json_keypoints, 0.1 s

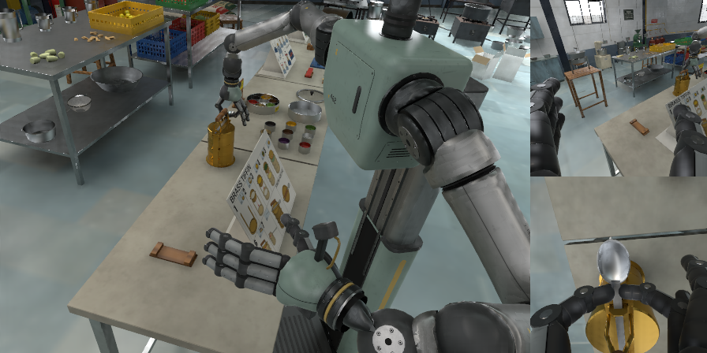R 288 -691 169, 2 -2 -100, -89 46 -3, 4, tips 0 -14 130, 23 78 145, 0 8 131, -23 77 145. L 404 329 499, 49 -87 -7, -86 -47 -19, 126, tips 0 76 145, 23 -74 147, 0 -74 147, -23 -74 147. Base. Camera 507 698 888, -23 -77 -59, -97 22 9
{"right": {"points": [284.8, -689.0, 288.7, 298.0, -696.8, 169.1, 277.1, -685.9, 168.4], "thumb": [0.0, -13.6, 129.7], "index": [23.0, 77.5, 145.0], "middle": [0.0, 7.7, 131.0], "ring": [-23.0, 77.2, 145.1]}, "left": {"points": [345.1, 433.2, 507.8, 341.1, 294.5, 485.8, 467.0, 363.5, 512.9], "thumb": [0.0, 75.7, 144.9], "index": [23.0, -74.1, 146.5], "middle": [0.0, -74.1, 146.5], "ring": [-23.0, -74.1, 146.5]}, "base": [0.0, 0.0, 0.000]}

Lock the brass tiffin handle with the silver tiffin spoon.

{"right": {"points": [287.4, -684.2, 288.7, 299.0, -691.0, 169.0, 281.3, -681.8, 168.5], "thumb": [0.0, -5.5, 124.5], "index": [23.0, 77.1, 145.1], "middle": [0.0, -5.6, 122.5], "ring": [-23.0, 77.9, 144.9]}, "left": {"points": [345.1, 433.4, 507.6, 341.1, 294.7, 485.7, 466.9, 363.7, 512.9]}}
